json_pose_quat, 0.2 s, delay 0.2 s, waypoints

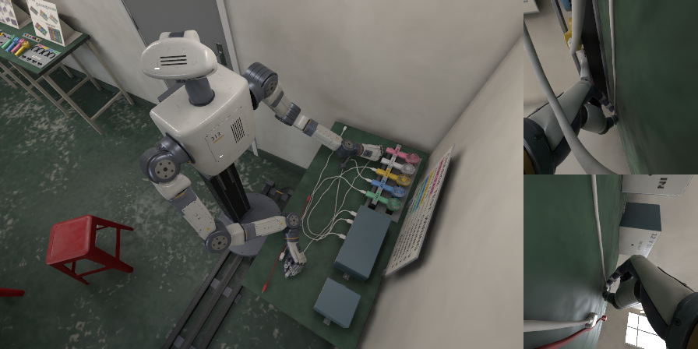R 486 -137 11, 6 -82 -58, 100 3 5, 3, tips 14 33 124, 16 59 125, 7 44 65, -10 41 58, -22 41 52. L 440 619 10, 0 85 -53, -100 -3 -5, 0, tips 14 -36 124, 16 -57 125, 7 -44 66, -9 -40 59, -21 -40 53. Base. Camera 647 -280 1214, -41 30 -86, 73 68 -11
{"right": {"position": [0.486, -0.137, 0.011], "rotation": [0.346, 0.625, 0.630, -0.303], "gripper": 0.003, "thumb": [0.014, 0.033, 0.124], "index": [0.016, 0.059, 0.125], "middle": [0.007, 0.044, 0.065], "ring": [-0.010, 0.041, 0.058], "little": [-0.022, 0.041, 0.052]}, "left": {"position": [0.440, 0.619, 0.010], "rotation": [0.353, -0.638, 0.599, 0.332], "gripper": 0.000, "thumb": [0.014, -0.036, 0.124], "index": [0.016, -0.057, 0.125], "middle": [0.007, -0.044, 0.066], "ring": [-0.009, -0.040, 0.059], "little": [-0.021, -0.040, 0.053]}, "base": [0.000, 0.000, 0.000]}

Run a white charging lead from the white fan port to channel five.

{"right": {"position": [0.486, -0.137, 0.025], "rotation": [0.349, 0.625, 0.630, -0.302], "gripper": 0.000, "thumb": [0.017, 0.046, 0.120], "index": [0.018, 0.046, 0.120], "middle": [0.007, 0.045, 0.062], "ring": [-0.010, 0.042, 0.056], "little": [-0.021, 0.041, 0.051]}, "left": {"position": [0.440, 0.620, 0.021], "rotation": [0.352, -0.638, 0.599, 0.332], "thumb": [0.018, -0.059, 0.114], "index": [0.021, -0.032, 0.113], "middle": [0.006, -0.044, 0.065], "ring": [-0.009, -0.041, 0.057], "little": [-0.021, -0.041, 0.051]}}
